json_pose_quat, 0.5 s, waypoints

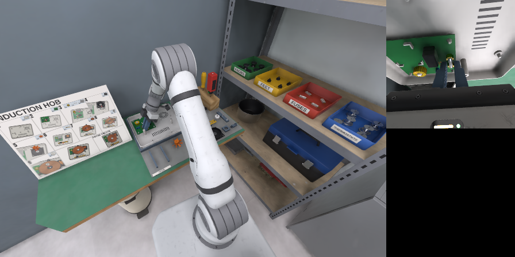R 611 132 36, -7 50 -87, -99 -14 1, 13. Base. Camera -5 118 648, 60 -27 -75, -41 -91 0
{"arm": {"position": [0.611, 0.132, 0.036], "rotation": [0.168, -0.727, 0.635, 0.198], "gripper": 0.013}, "base": [0.000, 0.000, 0.000]}

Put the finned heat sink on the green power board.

{"arm": {"position": [0.612, 0.132, 0.061]}}
